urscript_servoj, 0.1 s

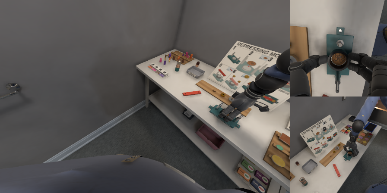R joints -41 124 34 135 -65 8 15, 534 -374 32, 1 -1 -100, -80 60 -1, 51, tips 0 -39 165, 15 34 162, -15 35 162. Torso joints 535. Base. Camera 128 14 546, 61 18 -77, 27 -96 -1
servoj([-0.7152, 2.1570, 0.5960, 2.3551, -1.1276, 0.1472, 0.2577])
rq_move(169)
set_thumb([0.000, -0.039, 0.165])
set_index([0.015, 0.034, 0.162])
set_middle([-0.015, 0.035, 0.162])
set_torso([0.535])
set_base([0.000, 0.000, 0.0000])

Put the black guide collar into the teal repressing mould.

servoj([-0.7252, 2.1583, 0.5931, 2.3560, -1.1203, 0.1360, 0.2594])
rq_move(194)
set_thumb([0.000, -0.034, 0.164])
set_index([0.015, 0.032, 0.161])
set_middle([-0.015, 0.031, 0.161])
